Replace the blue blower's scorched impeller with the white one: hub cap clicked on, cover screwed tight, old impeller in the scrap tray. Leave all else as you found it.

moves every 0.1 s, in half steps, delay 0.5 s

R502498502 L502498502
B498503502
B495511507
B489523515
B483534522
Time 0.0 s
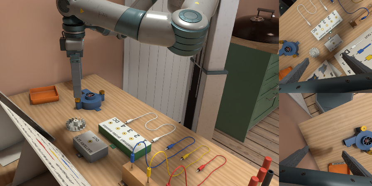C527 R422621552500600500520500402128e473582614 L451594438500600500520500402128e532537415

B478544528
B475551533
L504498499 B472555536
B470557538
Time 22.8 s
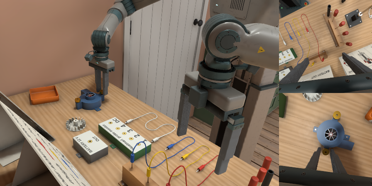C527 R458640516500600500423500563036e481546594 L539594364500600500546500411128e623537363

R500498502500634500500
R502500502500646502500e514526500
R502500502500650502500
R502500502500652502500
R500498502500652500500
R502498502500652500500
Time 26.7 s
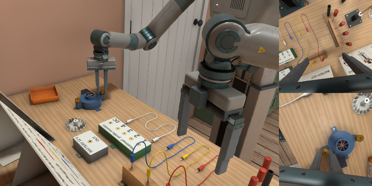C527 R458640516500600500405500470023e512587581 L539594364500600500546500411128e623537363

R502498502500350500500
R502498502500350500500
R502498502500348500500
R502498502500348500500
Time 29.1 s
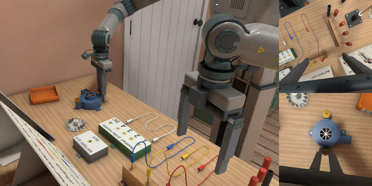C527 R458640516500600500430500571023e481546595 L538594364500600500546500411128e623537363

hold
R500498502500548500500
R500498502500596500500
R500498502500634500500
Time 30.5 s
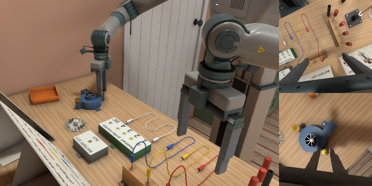C527 R458639516500600500547500589036e486554595 L539594364500600500546500411128e623537363

R501500504500652500500
R501498504500652500500
R502498502500650500500e526538485
R502498502500650500500
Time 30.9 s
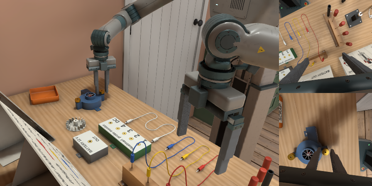C527 R458639516500600500595500533036e488559595 L539594364500600500546500411128e623537363

R502500502500652500500
R502500502500652500500
R500498502502652500500
R500498502502652500500
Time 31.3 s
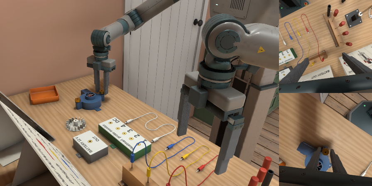C527 R458639516500600500580499441036e494567594 L539594364500600500546500411128e623537363

R500498502502652500500e538544467
R500500502500652502500
R500500502500650502500
R502500502500650502500
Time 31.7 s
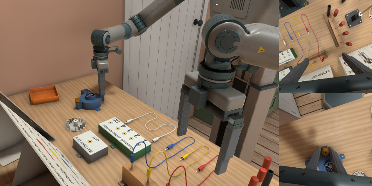C527 R458640516500600499508499400036e500574591 L539594364500600500546500411128e623537363

R502500504500644500500
R502500504500604500500e531528462
R502500504502558500464
hold
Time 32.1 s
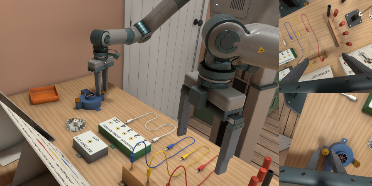C527 R458639516500600500438500422036e505580587 L539594364500600500546500411128e623537363

hold
hold
R500498502500500500500
hold
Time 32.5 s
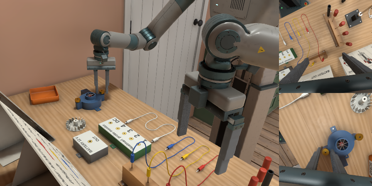C527 R458640516500600499401500490036e513587580 L539594364500600500546500411128e623537363

hold
R500498502500452500500
R500498502500406500500
R500498502500368500500
R500496502500354500500e447452541
R500496502500350500500
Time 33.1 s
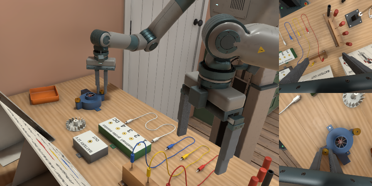C527 R458640516500600500400500499023e513588580 L539594364500600500546500411128e623537363

R500496502500350500500
R500496502500350500500
R500496502500350500500
R500496502500350500500
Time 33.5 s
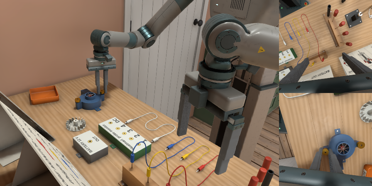C527 R458640516500600500413500451023e510584583 L539594364500600500546500411128e623537363

R500496502500350500500
R500494502500350500500e460450515
R500494502500348500500
R500494502500348500500
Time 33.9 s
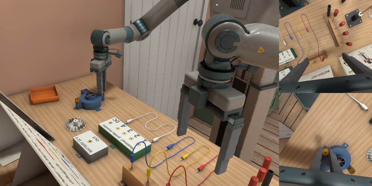C527 R458639516500600500490500401023e500575591 L539594364500600500546500411128e623537363

R500494502500348500500
R500494502500350500500
R500494502500350500500
R500492502500350500500
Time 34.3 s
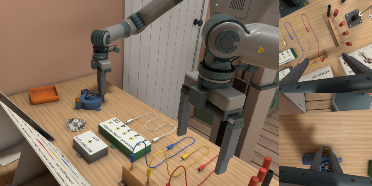C527 R458639516500600500568500427023e494567594 L539594364500600500546500411128e623537363

R500492502500350500500
R500492502500350500500
R502492502500348500500
R502492502500348500500
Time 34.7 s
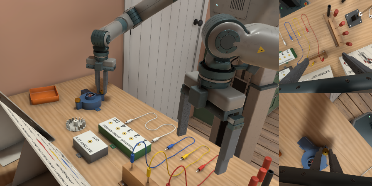C527 R458639516500600500600500493023e490562595 L539594364500600500546500411128e623537363

R502492502500348500500
R502492502500350500500
R500490502500350500500
R500490502500350500500e479462491
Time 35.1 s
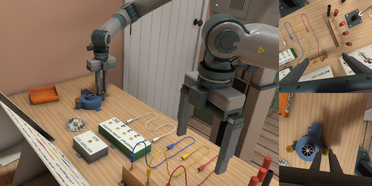C527 R458639516500600500563500578023e486555595 L538594364500600500546500411128e623537363

R500490502500356500500e481464492
R502490502500396500500e485472492
R502498502500442500500
hold
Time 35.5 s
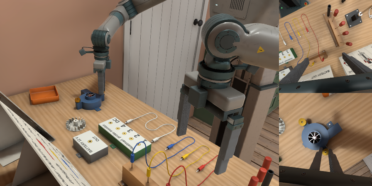C527 R458639516500600500483500599023e483550595 L538594364500600500546500411128e623537363

hold
hold
hold
R502480502500546500500
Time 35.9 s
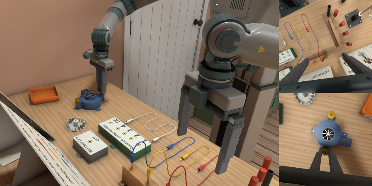C527 R458638516500600500427500568023e480545595 L539594364500600500546500411128e623537363

R505466505500592500500
R516464516500628500500
R530474528500640500500
R541492537500644500500
R546508540500644500500
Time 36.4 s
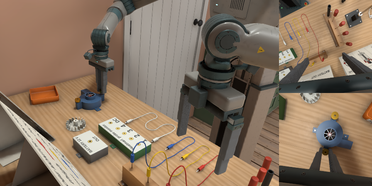C527 R458638516500600500425500566023e480545595 L538594364500600500546500411128e623537363

R544524541500646500500
R539536535500646500500
R527560525500646500500
R516578514500638500500
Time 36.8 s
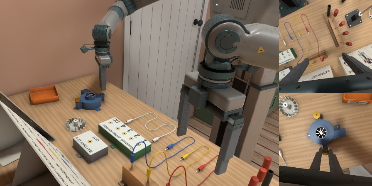C527 R461633519500600500484500599023e483547600 L538594364500600500546500411128e623537363

R507574507500598500500
R502552502500554500500
R500526502
R500510502500506500517
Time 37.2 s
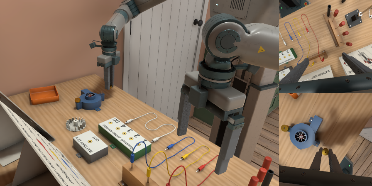C527 R467637524500600500554500584023e488552605 L539594364500600500546500411128e623537363

R502502502
hold
hold
hold
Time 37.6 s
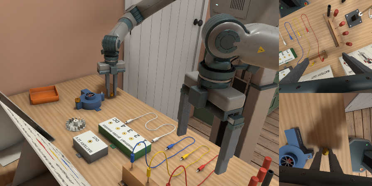C527 R469648526500600500593500538023e493561605 L538594364500600500546500411128e623537363

hold
R500468500500534500500
R500440500500566500500e495490507
R500416502500592502500
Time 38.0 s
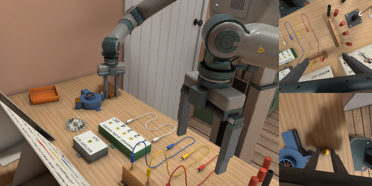C527 R469649526500600500594500535040e494562605 L539594364500600500546500411128e623537363

R498412498500600500500
R477422479500602500500
R450438456500604500500
R429458437500604500500
R420474426500604500500
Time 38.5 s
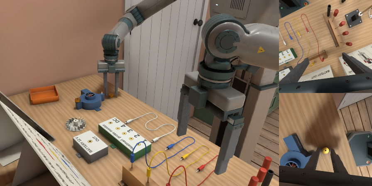C527 R469642526500600500600500508040e493561606 L538594364500600500546500411128e623537363

R417484422500604500500
R417490420500604500500
R415494422500604500500
R415502422500604502500
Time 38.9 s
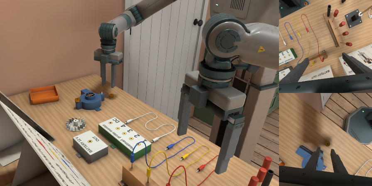C527 R464632522500600500591500458040e493561604 L539594364500600500546500411128e623537363

R416512424500602502500
R422526427500602502500
R445540451500602502500e505496397
R472550473501598504500e513508432
